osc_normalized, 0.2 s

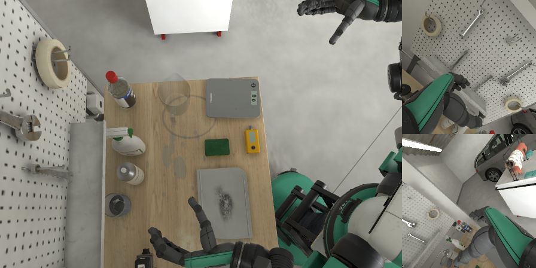R 524 -218 1417, 25 93 -25, 96 -28 -9, 96, tips 15 -12 123, 21 106 124, 4 106 125, -13 107 122, -28 104 102. L 474 350 1425, 96 -20 -20, -19 -98 7, 83, tips 15 2 124, 21 -95 126, 4 -96 125, -13 -96 122, -28 -97 106. Camera 448 300 2047, 16 -18 -97, -75 -66 0

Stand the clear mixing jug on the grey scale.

[0.000, 0.000, 0.000, 0.000, 0.000, 0.000, -1.00, 0.000, 0.000, 0.000, 0.000, 0.000, 0.000, 0.000, 0.000, 0.000, 0.000, 0.000, 0.000, 0.000, 0.000, 0.000, 0.122, -0.153, -0.150, 0.045, 0.077, -0.055, -0.31, 0.001, -0.060, 0.000, 0.000, 0.051, -0.001, 0.000, 0.058, 0.000, 0.000, 0.056, 0.000, 0.006, 0.023, 0.016]
